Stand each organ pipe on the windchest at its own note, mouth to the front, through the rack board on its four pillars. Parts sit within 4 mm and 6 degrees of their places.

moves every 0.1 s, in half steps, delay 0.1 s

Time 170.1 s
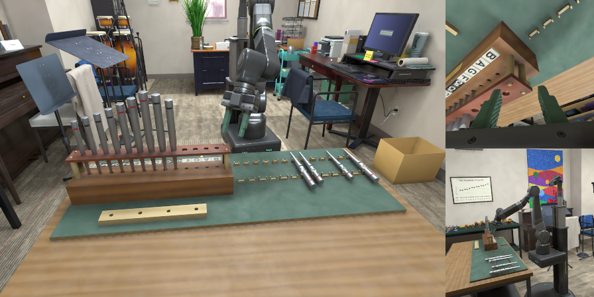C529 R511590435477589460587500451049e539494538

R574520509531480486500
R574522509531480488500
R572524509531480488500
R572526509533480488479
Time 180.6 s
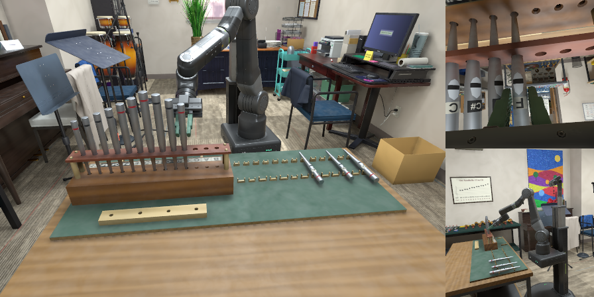C529 R471585425502550414600500502022e520497531

R509490557502500500500
R526494547508500501500
R550504530514498500528
R577512517522498499500
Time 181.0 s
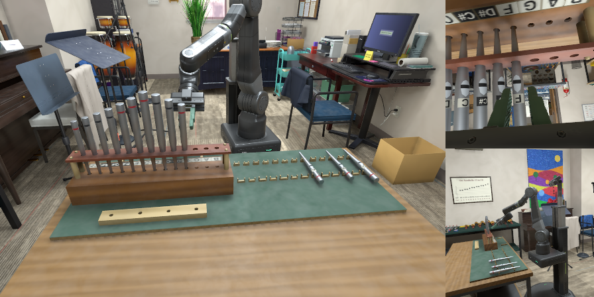C529 R473583435502552415600500502022e525495538

R596516512528498501500
R608516513531498502500
R611514514531500502500
R609514515532500502500
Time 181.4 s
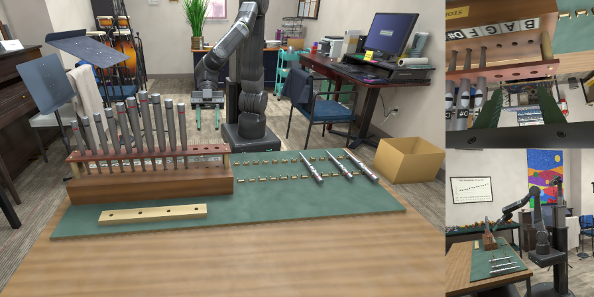C529 R492587438503567426600500504050e534493545

R609516515532498502500
R608520513532498500500
R610520510532500500500
R610520508530500500500
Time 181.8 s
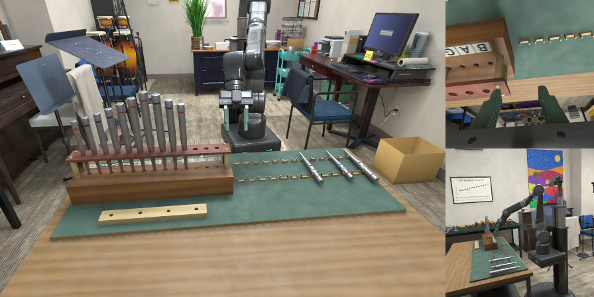C529 R515590441502583444600501505050e538493550

R608520509530498500481
R608522507530498500500
R607522505530498500500
R609522505532498500500
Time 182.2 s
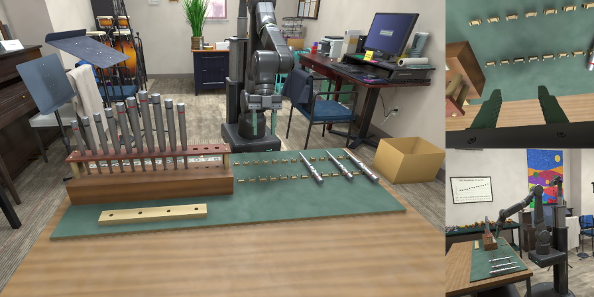C529 R538594443501593464600501506050e541493544

R610520507532498500500
R610522507532498500500
R608520507530498500500
R608520507530500500500
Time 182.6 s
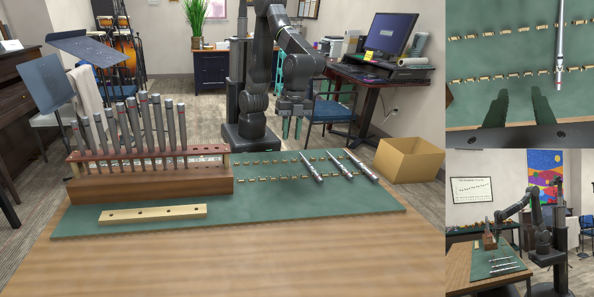C529 R562599444499599486600502507031e548496532

R608520507532500500500
R609520505532498500500
R609518505532498500500
R608516507532498500500
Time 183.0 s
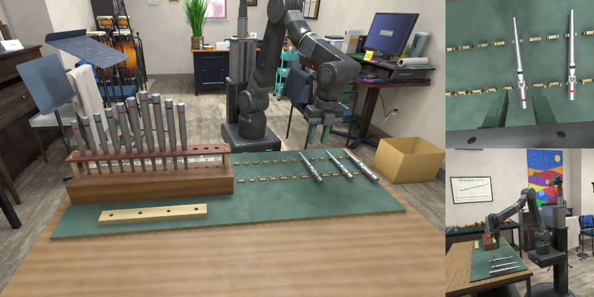C529 R585603445498600508600502508031e560501518

R606516507530498500500
R608518507530500500500
R608516507530500500500
R597514506528498501500
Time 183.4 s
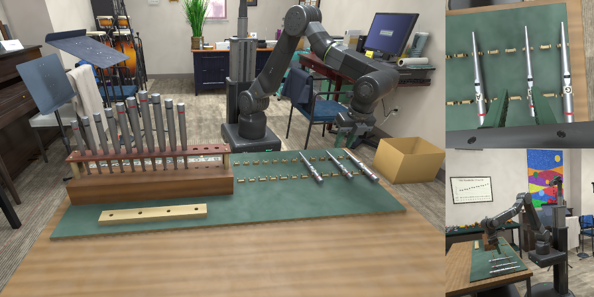C529 R608607447496595530600502510031e575512506

R583512506526498499500
R563508504520500500500
R540504501512500501500
R520502502506500499500
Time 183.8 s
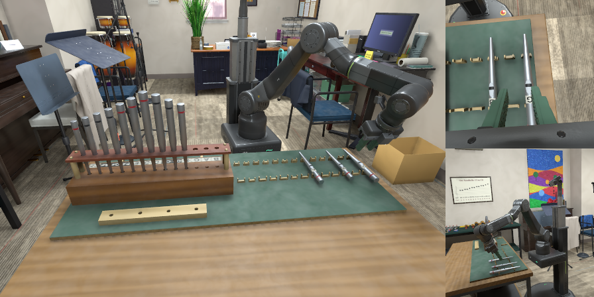C529 R627610447494588547599501511031e587524496

hold
hold
hold
hold
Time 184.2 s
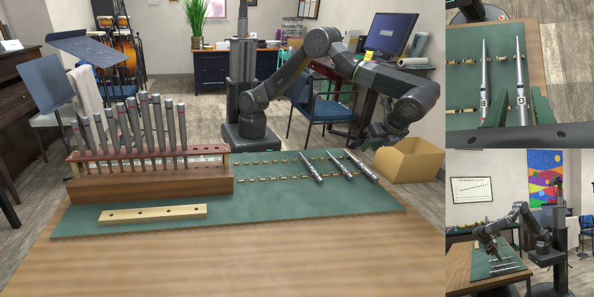C529 R629610448494587549599501511031e589527495

R498498502
hold
R494496503
hold
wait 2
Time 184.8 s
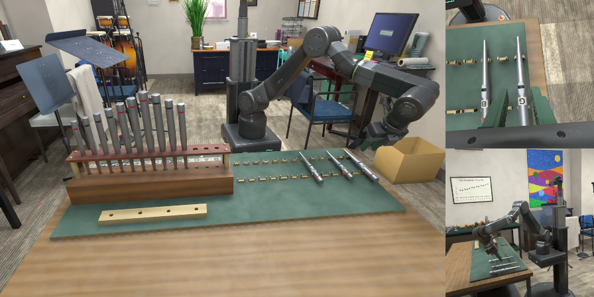C529 R629610448494587549599501511031e589526495

R498514500
R498530500
R500550502502502500500
R500562502
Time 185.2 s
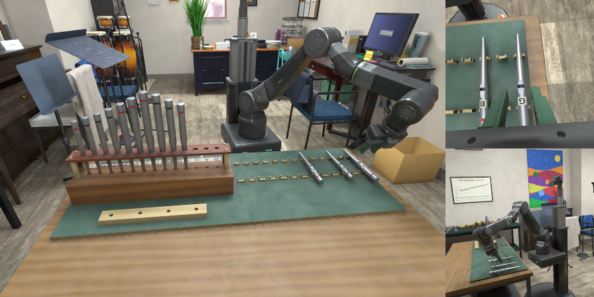C529 R629613448494587549599501511031e590527494

R498562500500500498500
R498552500
R498540502
R498530502
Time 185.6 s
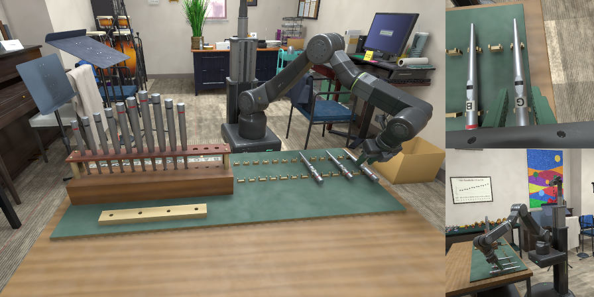C529 R629626448495586550599500510031e592532491

R498516500
hold
hold
R498498502500500500478
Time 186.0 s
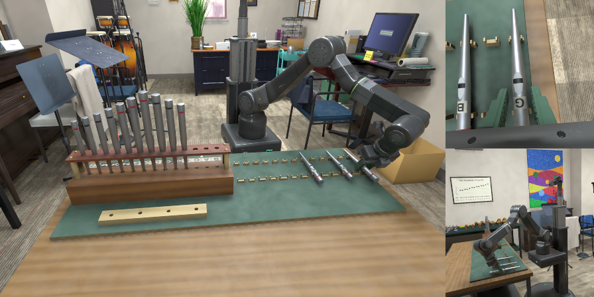C529 R629630447495587550599500510031e593534490

hold
hold
hold
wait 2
R498494500
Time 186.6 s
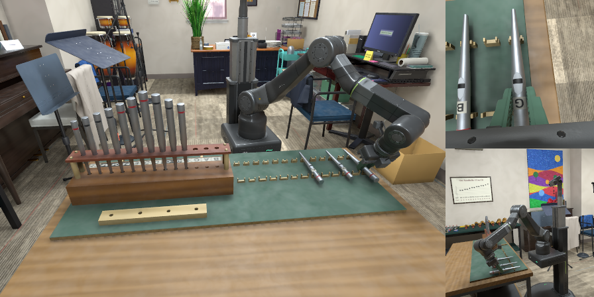C529 R629630448495586550599500511018e593534490

R498482500
R494466501
R482454500494502499500
R465450496488502498500
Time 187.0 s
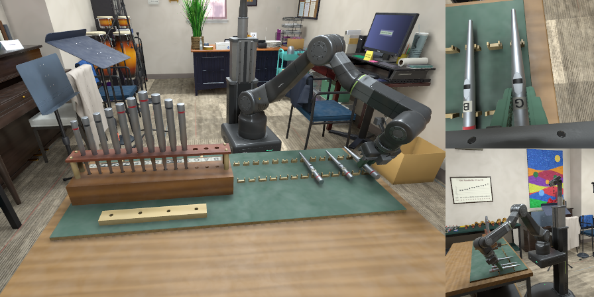C529 R629626447495587550599500510018e592532491

R441450493482500498500
R422454488476500499500
R409454485471502498500
R405452486469502498500
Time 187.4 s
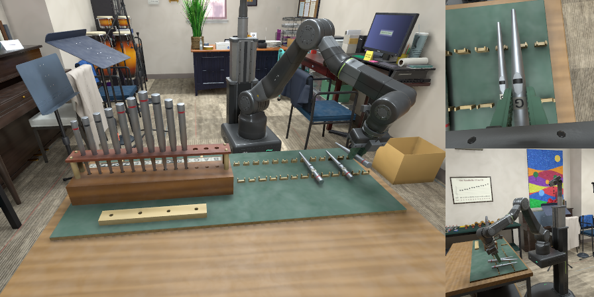C529 R616616445497593536600500509018e583520498

R404450486469502498500
R406450488469502498500
R405450486468502498500
R405450486468502500500
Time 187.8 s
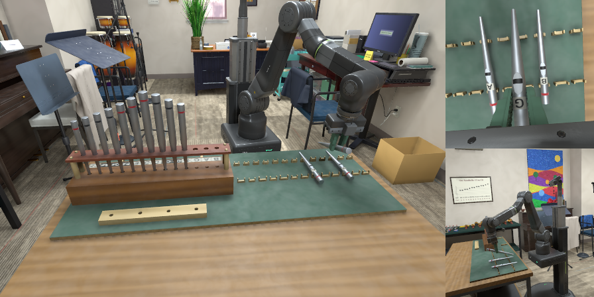C529 R595606442500599514600499508018e568507510

R405450486470502500500
R405450486469502498500
R405448486468502498500
R405448486468502500500
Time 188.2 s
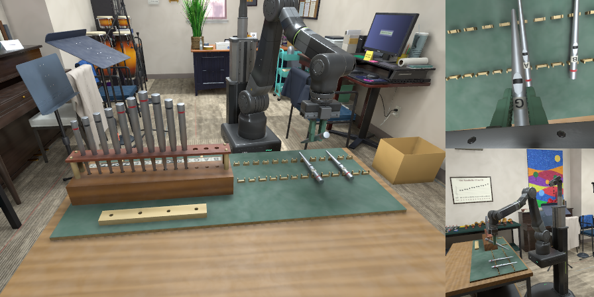C529 R575596438502600491600499506018e555499523

R406448488470502500500
R405448486470504500500
R405446486468504500500
R405446486468502500500
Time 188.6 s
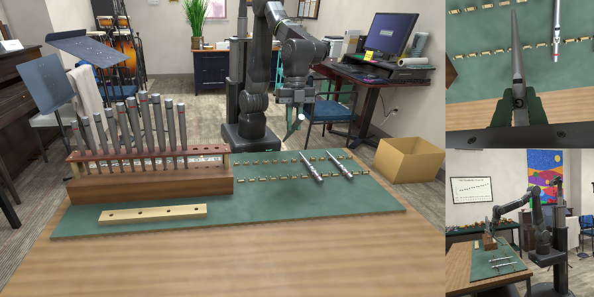C529 R555585435502595469600500505018e545494537

R406446488468502500500
R405446486470502500500
R405446486470502500500
R405448486468504500500
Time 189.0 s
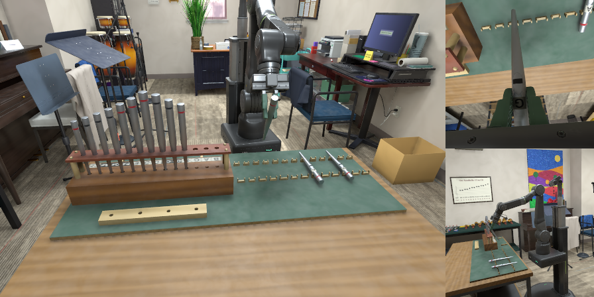C529 R535573432502585448600500504018e540493549

R404452486468504500500
R400458486468502500500
R398468487468502500500
R396476487468504500500
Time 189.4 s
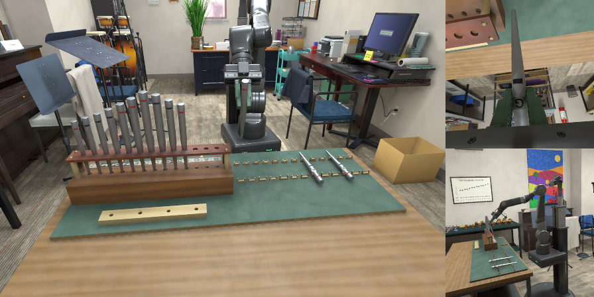C529 R514564429502570429600500502018e539493555

R396486487470504500500
R400494488472502501500
R410502491480502500500
R423506493486502502500
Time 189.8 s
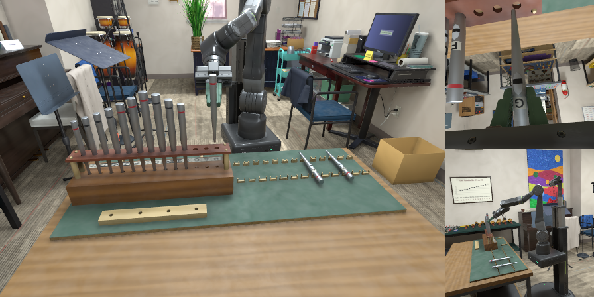C529 R492562426501554416600500500018e537493551

R443508495494500501500
R461508497
R482504498
hold
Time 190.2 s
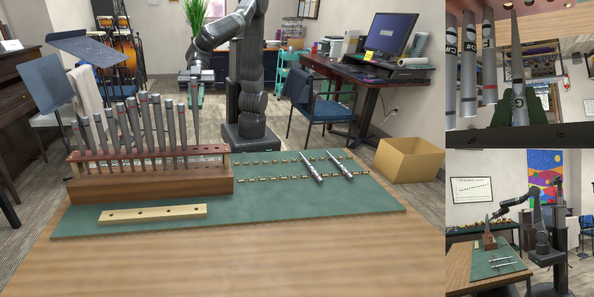C529 R480563425500550414600500500018e532493544

hold
R502498502
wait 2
R504498500
hold
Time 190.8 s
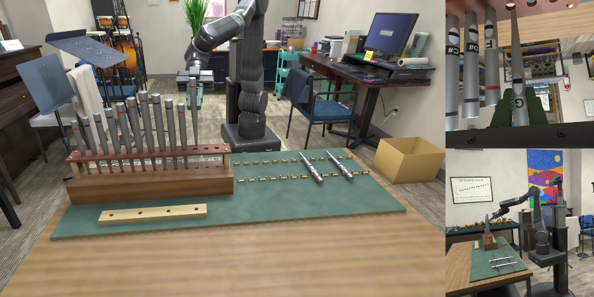C529 R480563425500550414600500500018e532494543

R504500500
R502500502
hold
hold
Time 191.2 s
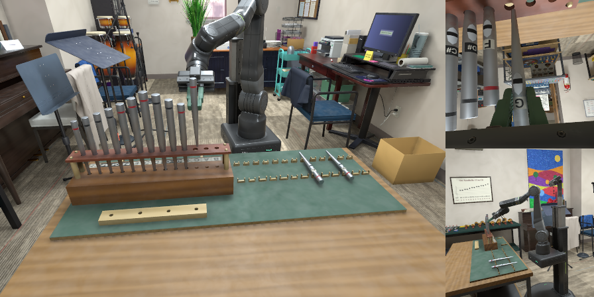C529 R481564425500550414600500500018e532494543

R496508500498500500500
R494522501
R494536501
R498546500
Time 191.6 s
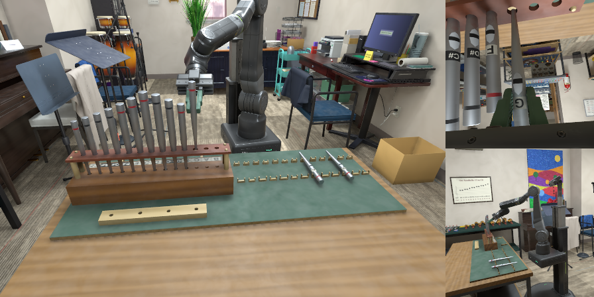C529 R480567425500550413600500500018e531494542

R502550502
R502548502
R502542502
R500536500
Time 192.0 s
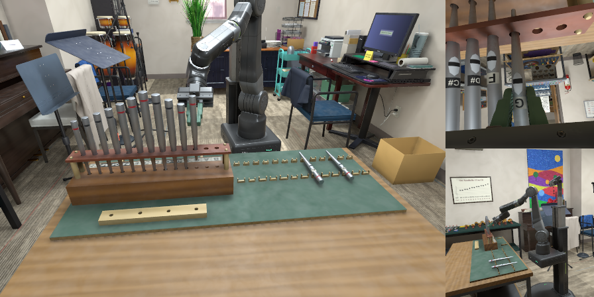C529 R479577425500550413600500500018e528495538

R502528502
R502524502
R502518502
R500514502
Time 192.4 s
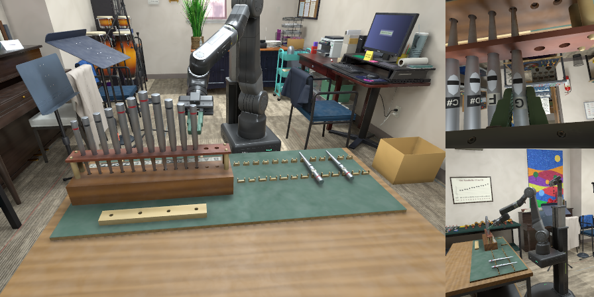C529 R479583425500550413600500500018e525495535

R500508502
hold
R502500502500500502500
hold
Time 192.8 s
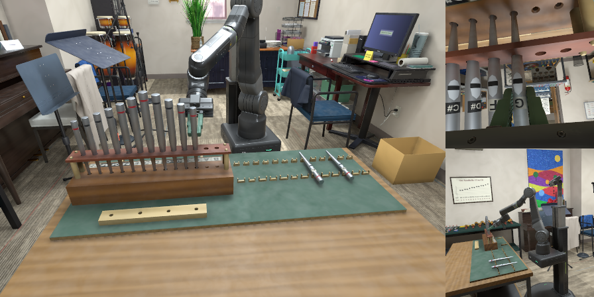C529 R479585425500550413600500500018e524496534

hold
R502502500500500500510
R502502500500500500504
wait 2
R500498504
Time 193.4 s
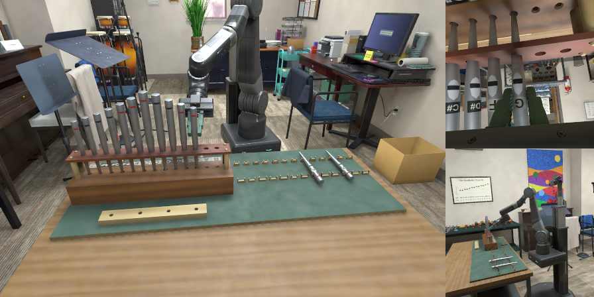C529 R479585425500550413600500500028e524496533

R500494516
R502492532
R504490550
R509490557502500500500
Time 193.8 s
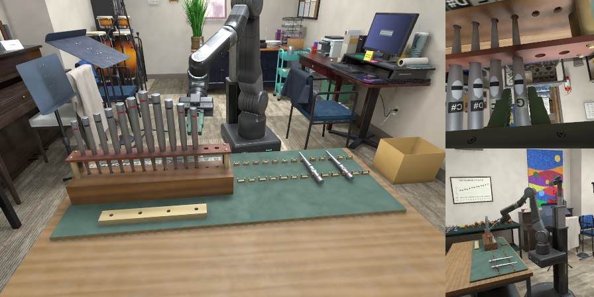C529 R479585428500550413600500500022e525495536

R524496545510500501500
R539504525518498500528
R558510513526498501500
R572516509532498500500
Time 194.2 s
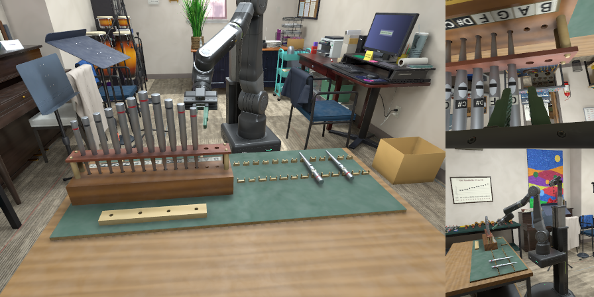C529 R484584437500555417600500501022e531494544

R580516510534498500500
R582514510536498502500
R582516510536498502500
R582516510536498502500
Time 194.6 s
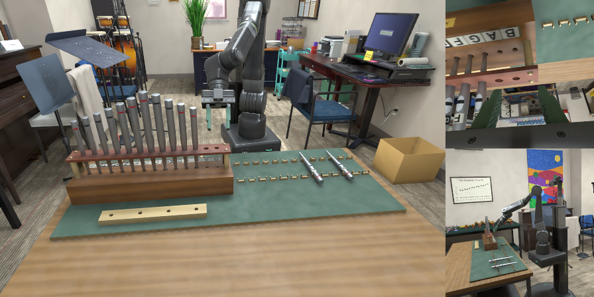C529 R500587439502574433600500503050e536493548

R582518512536498502500
R582518510536498502500
R582520508536498502500
R583524506536498502500
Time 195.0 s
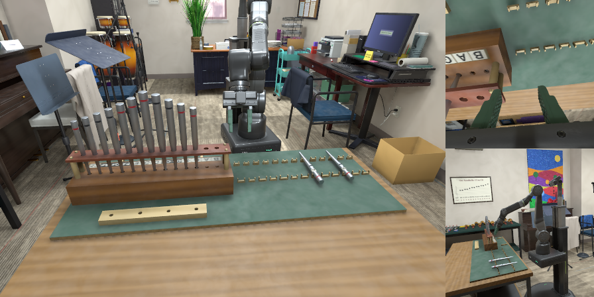C529 R517591441501589455600501504050e538493546

R585526504536498500500
R587528501538498499480
R585528502538498501500
R585528502536496502500
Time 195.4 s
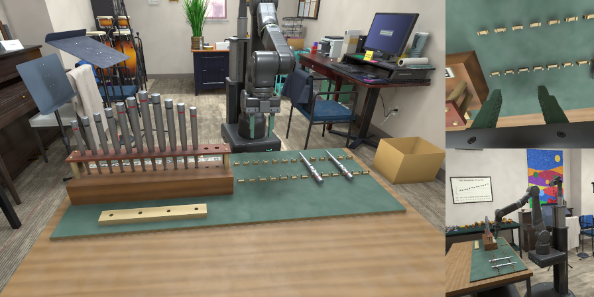C529 R535596442500598481600501505050e541495535

R585526502536496500500
R585526502536498502500
R585526502536498502500
R585524504538498501500
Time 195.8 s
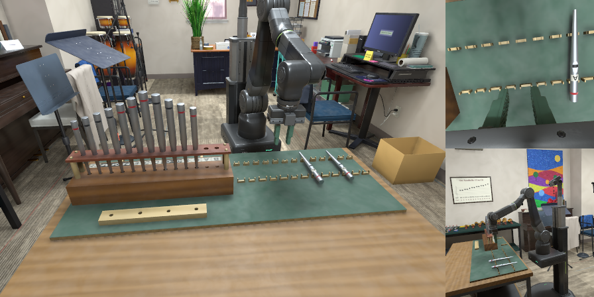C529 R553602442498600508600501508030e549499519

R583522504536498502500
R583522502536498502500
R573520503532498502500
R561516503526498501500
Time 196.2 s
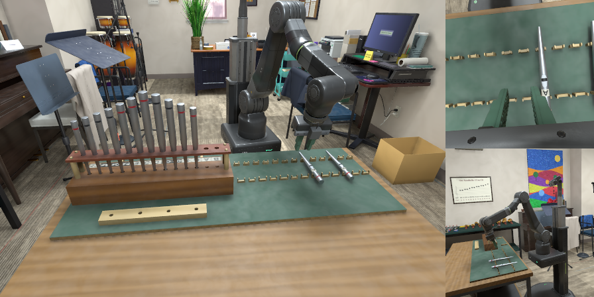C529 R572607443496594535600501509030e559508503

R543510503518498500500
R529506502512500501500
R512502502506500499500
hold
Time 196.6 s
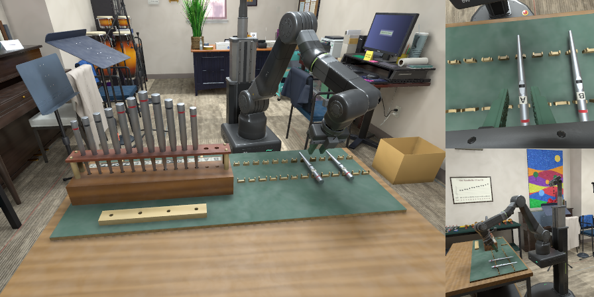C529 R582610443494587548599501511030e566515495

hold
hold
hold
R498498500
R496498500
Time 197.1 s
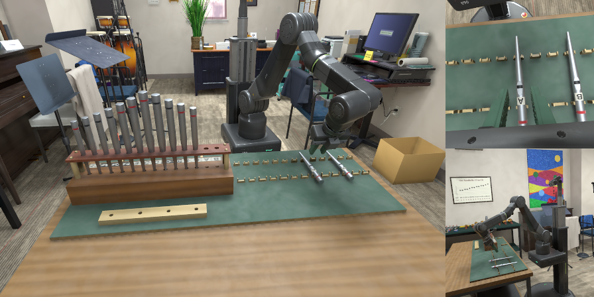C529 R582610443495587549599500511030e567516494

hold
hold
hold
R500514502
R500530502
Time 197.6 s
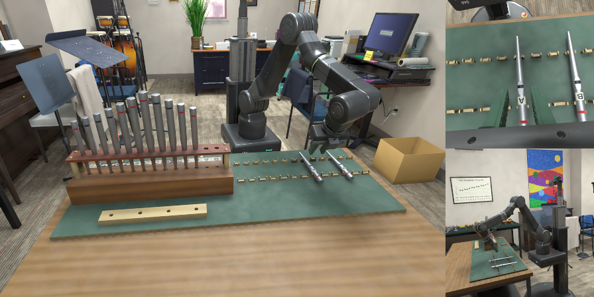C529 R582610443495587549599500511030e566516494

R500550502502502500500
R500562502
R498562502
R498552502
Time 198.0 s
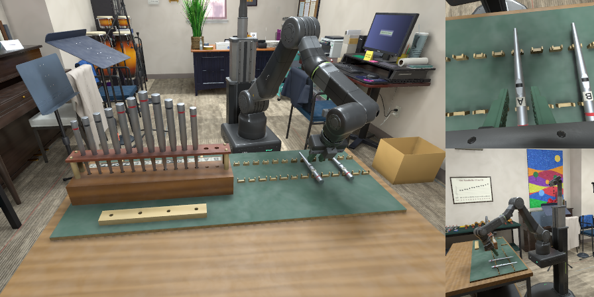C529 R582620443495586550600500510030e568519490

R498540500
R500532500
R500518502
hold
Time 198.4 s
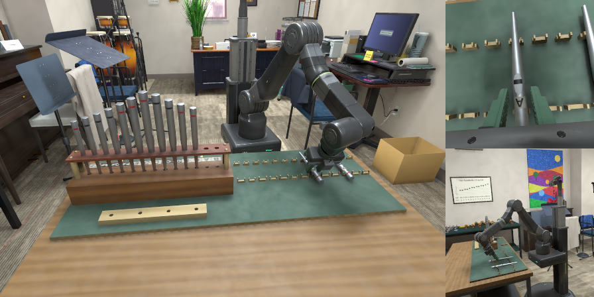C529 R582630443495586550600500510030e570523487

R498498502
R498498500500500500479
hold
hold
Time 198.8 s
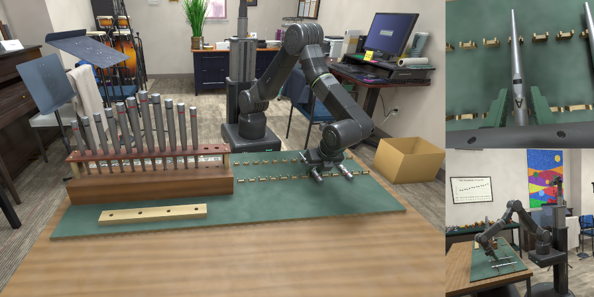C529 R582630443495587550600500510030e570523486

hold
hold
hold
R500496502
